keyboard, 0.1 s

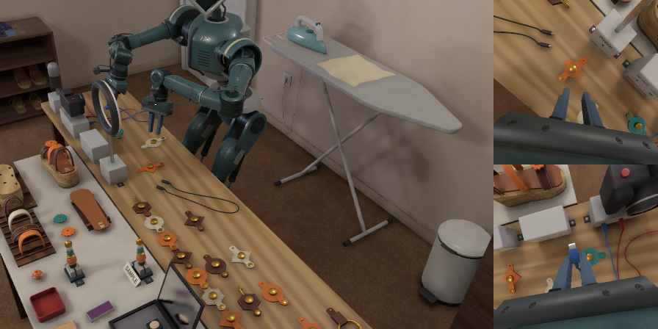R -494 1056 1819, -28 94 -18, -55 -1 83, 16. L -299 1075 1677, -14 95 -28, -91 -1 42, 24. Base. Camera 1211, 3 59 81, 100 -5 0

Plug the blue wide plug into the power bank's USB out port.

R> d1 f7 s8 x16
